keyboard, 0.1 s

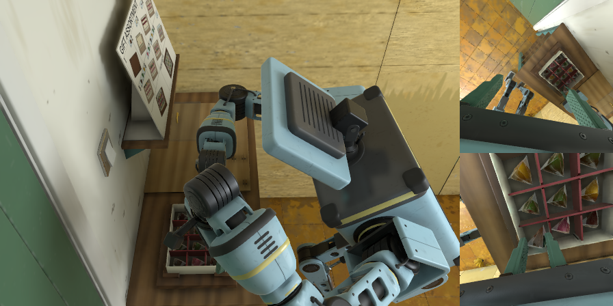R -60 1063 788, 0 100 0, -100 0 -1, 30. L -58 754 470, -10 99 13, -50 -16 85, 110. Camera 1150, -1 72 69, 100 1 0

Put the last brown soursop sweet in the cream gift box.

R> f2 x5
